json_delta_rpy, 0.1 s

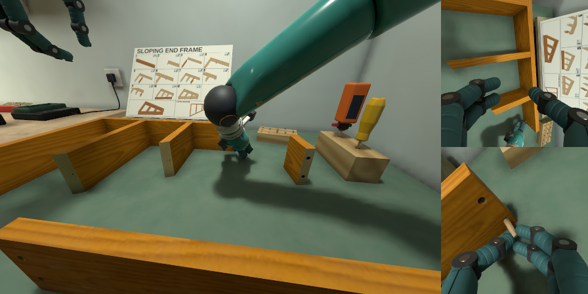R 631 -56 26, 68 -22 -70, -59 -73 -35, 0, tips 0 -8 145, 12 9 147, -12 5 146. L 522 275 294, 53 1 -85, 81 -29 50, 36, tips 0 27 145, 12 -26 147, -12 -26 147. Base. Head 0 25. Camera 199 0 236, 91 0 -42, 0 -100 0

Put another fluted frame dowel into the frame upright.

{"right": {"position": {"x": 1.4, "y": -0.4, "z": 0.2}}}
